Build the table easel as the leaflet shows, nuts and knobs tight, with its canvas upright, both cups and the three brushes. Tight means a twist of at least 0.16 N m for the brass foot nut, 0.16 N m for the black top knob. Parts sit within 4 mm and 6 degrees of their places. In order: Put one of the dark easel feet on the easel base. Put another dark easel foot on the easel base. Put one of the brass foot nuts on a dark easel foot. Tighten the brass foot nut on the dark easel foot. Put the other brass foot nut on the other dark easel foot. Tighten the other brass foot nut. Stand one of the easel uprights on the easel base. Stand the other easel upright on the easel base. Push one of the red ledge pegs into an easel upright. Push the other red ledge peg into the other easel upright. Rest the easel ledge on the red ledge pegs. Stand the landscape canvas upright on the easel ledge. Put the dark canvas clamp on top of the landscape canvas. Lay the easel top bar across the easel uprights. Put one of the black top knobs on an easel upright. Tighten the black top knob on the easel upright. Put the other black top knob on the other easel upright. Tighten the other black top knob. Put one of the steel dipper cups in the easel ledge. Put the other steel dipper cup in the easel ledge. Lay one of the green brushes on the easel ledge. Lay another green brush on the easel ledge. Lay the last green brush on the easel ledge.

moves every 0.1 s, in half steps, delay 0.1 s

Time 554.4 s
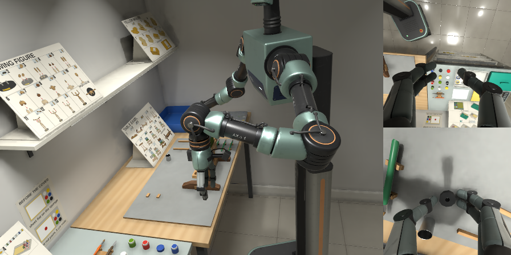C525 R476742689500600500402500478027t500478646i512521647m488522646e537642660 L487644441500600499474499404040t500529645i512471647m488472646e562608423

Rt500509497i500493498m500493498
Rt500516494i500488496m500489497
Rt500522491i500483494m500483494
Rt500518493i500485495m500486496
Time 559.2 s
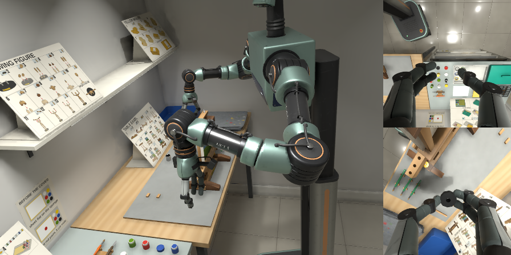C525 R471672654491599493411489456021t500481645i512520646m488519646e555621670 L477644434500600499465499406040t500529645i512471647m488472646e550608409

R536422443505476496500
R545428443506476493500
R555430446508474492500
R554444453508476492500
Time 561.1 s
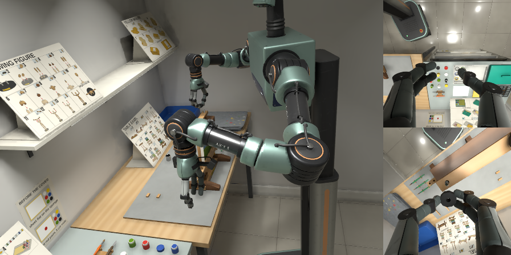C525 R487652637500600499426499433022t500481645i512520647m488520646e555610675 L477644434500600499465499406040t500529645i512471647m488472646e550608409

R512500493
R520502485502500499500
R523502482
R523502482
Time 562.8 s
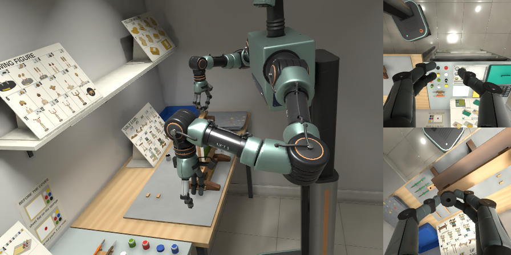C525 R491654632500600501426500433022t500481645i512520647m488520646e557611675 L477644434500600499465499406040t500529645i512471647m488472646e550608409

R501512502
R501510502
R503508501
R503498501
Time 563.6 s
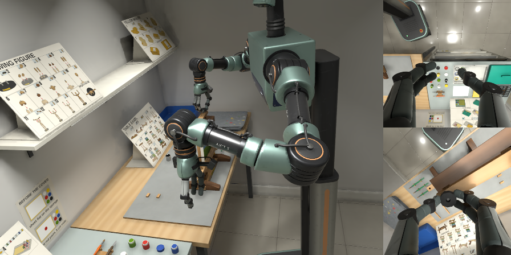C525 R490657632499600500426500433022t500481645i512520646m488519646e557614674 L477644434500600499465499406040t500529645i512471647m488472646e550608409

hold
R504500500500546500500
R504500500500594500500
R504498498500614500500
R502500499500618500500t500511496m500492498
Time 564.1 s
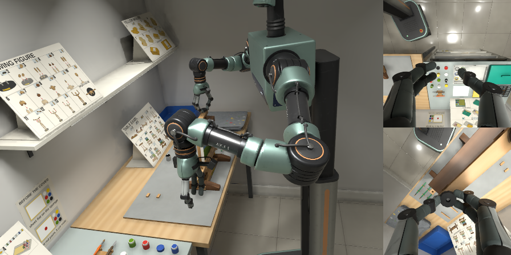C525 R491657632499600501409500459022t500481645i512520646m488519646e557614673 L477644434499600500465499406040t500529645i512471647m488472646e550608409

R502500499498616501500t500513495i500490497m500491497
R502498499498620501500t500510497i500493498m500493498
R502500499500620500500t500511496i500492498m500492498
R502500499500616500500t500513495i500490497m500491497
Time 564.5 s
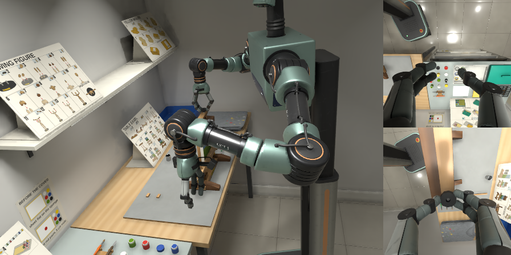C525 R490657632500600500415499552022t500480645i512520646m488519646e557617672 L477644434500600500465499406040t500529645i512471647m488472646e550608409

R503498501500616500500t500514495m500490497
R501500502500616500500
R501500502498618501500
R501498502498618501500t500512495i500491497m500492497
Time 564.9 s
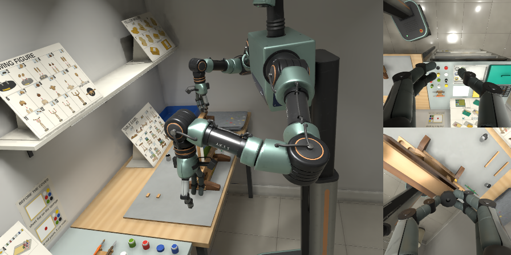C525 R490657632500600501472499596021t500481645i512520646m488519646e556618671 L477644434500600499465499406040t500529645i512471647m488472646e550608409

R503500501500616500500t500513495i500490497m500491497
R501500502500608500500t500510496i500492498m500493498
R501498502500570500500t500503499i500497499m500498499
R503500501500526500500t500499500i500501500m500501500
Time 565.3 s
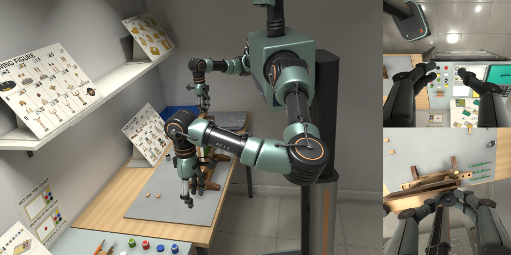C525 R490657632500600500553500585021t500481645i512520646m488519646e556619671 L477644434500600500465499406040t500529645i512471647m488472646e550608409

Rt500498500i500502500m500502500
Rt500497500i500504500m500503500
Ri500503500
Rm500502500
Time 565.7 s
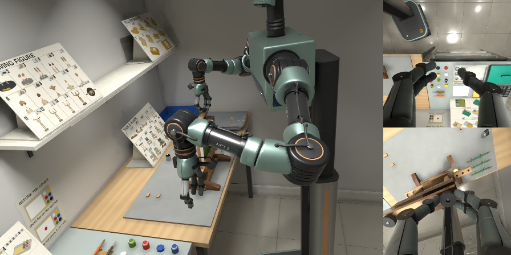C525 R490657632500600500562500578026t500478645i512522646m488521646e556619671 L477644434500600499465499406040t500529645i512471647m488472646e550608409

R503498501t500498500
hold
hold
hold
R503498501500454500500
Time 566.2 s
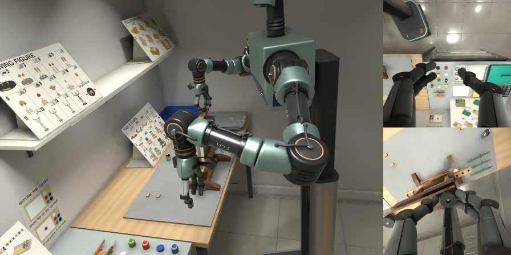C525 R490657632500600500562500578031t500475645i512524646m488523646e556619671 L477644434500600500465499406040t500529645i512471647m488472646e550608409

R503498501500410500500
R503498501500390500500
R504498500500386500500
R505498502500386500500
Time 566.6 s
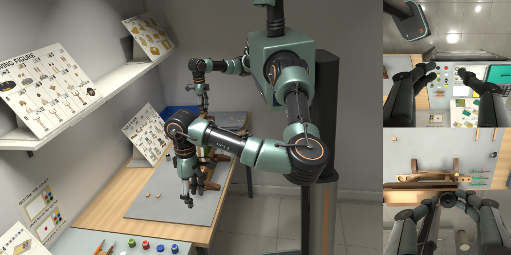C525 R490657632500600500505500600031t500475645i512524646m488523646e556619671 L477644434500600499465499406040t500529645i512471647m488472646e550608409

R505498502500388500500
R503498503500386500500
R503498501498386501500
R503498501498388501500
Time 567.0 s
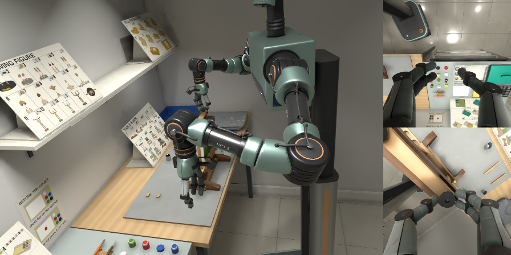C525 R490657632500600500437500578031t500475645i512524646m488523646e556617672 L477644434500600500465499406040t500529645i512471647m488472646e550608409

R503498503500390500500
R503498503500388500500
R503498503501388502500
R503498501501386502500
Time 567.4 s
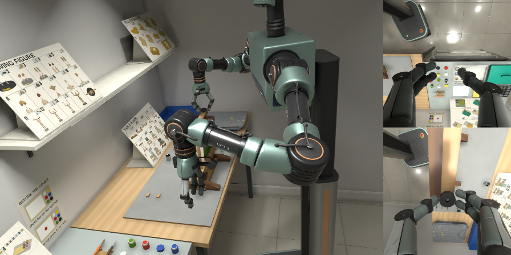C525 R490657632500600500400500497031t500475645i512524646m488523646e557614673 L477644434500600499465499406040t500529645i512471647m488472646e550608409

R503498501500386500500
R503498501500388500500
R502500504502386499500
R502500504502388499500
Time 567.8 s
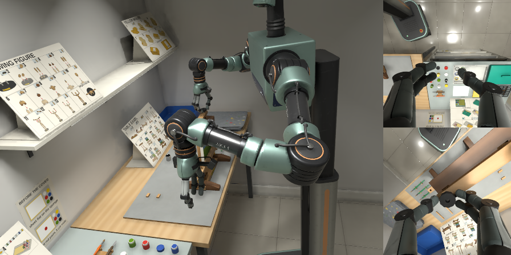C525 R490656632500600500427499431031t500475645i512524646m488523646e557614673 L477644434500600499465499406040t500529645i512471647m488472646e550608409

R501498502500388500500
R503498501500388500500
R503498501500388500500
R502498499500386500500
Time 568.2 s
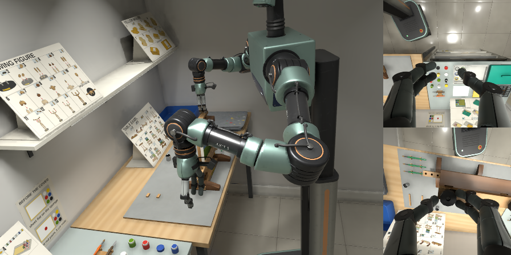C525 R490657633500600500500500400031t500475645i512524646m488523646e557615673 L477644434500600500465499406040t500529645i512471647m488472646e550608409

R502498499501386502500
R502498499501388502500
R503498501500388500500m500501501
R502498499500388500500
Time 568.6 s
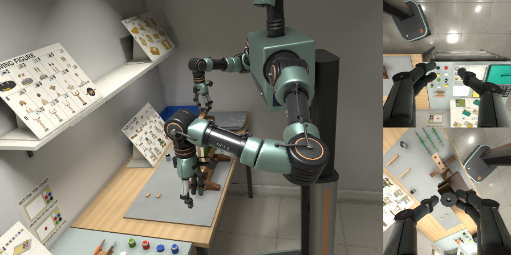C525 R490656632499600500580501440031t500475645i512524646m488523646e556616672 L477644434500600499465499406040t500529645i512471647m488472646e550608409

R502498499500386500500
R502498499500388500500
R503500501500394500500t500504500i500496500m500495500
R504500500501434502500t500505500i500495500m500494500
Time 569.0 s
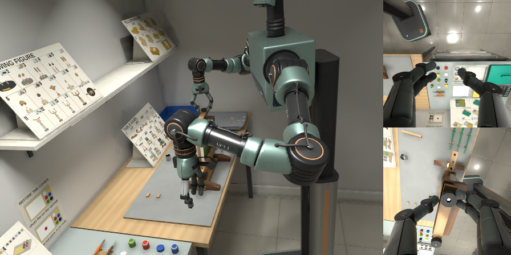C525 R490656632500600500600500508032t500475645i512524646m488524647e556617672 L477644434500600499465499406040t500529645i512471647m488472646e550608409

R504498500501474502500
Rt500504499i500497499m500496499
Rt500509497i500494498m500492497
Rt500512495i500492497m500491496
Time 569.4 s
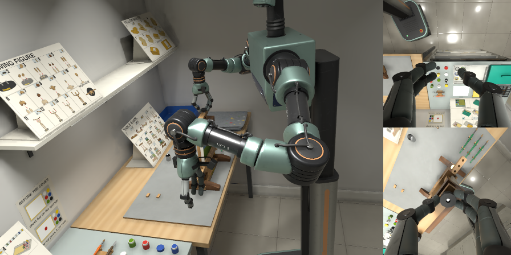C525 R490657632499600500593501538024t500479645i512520646m488520647e556617672 L477644434500600499465499406040t500529645i512471647m488472646e550608409

Rt500510496i500494498m500492497
Rt500510497i500494499
Rt500507498i500495499
Rt500506498i500496499m500493498
Rt500506498m500494498
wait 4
Rm500494499
hold
hold
R503498501500546500500
R501498502499592498500
